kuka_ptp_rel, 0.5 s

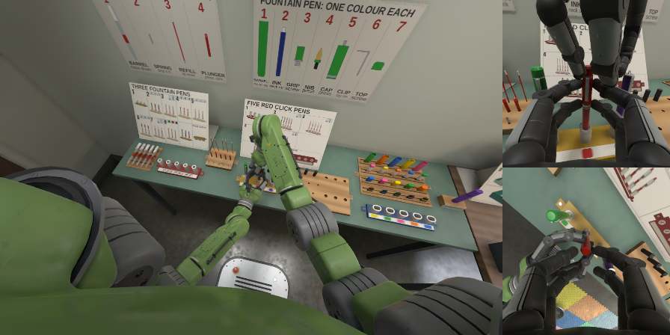R joints -31 9 50 43 135 127 -152, 510 56 150, 1 0 -100, 74 -67 0, 22, tips 18 -19 147, 18 19 146, -18 19 147, -18 -19 147. L joints -25 -14 -3 85 31 31 47, 519 72 102, 99 -15 -2, -15 -99 0, 10, tips 19 14 146, 18 -12 146, -18 -13 146, -18 14 146. Torso joints 806. Base. Camera 99 16 840, 51 11 -86, 22 -98 0

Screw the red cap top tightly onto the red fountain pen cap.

R: PTP_REL {A1 0.37, A2 0.06, A3 0.76, A4 -1.35, A5 0.53, A6 -0.70, A7 -8.77}
R: GRIP(21.8)
L: GRIP(0.0)
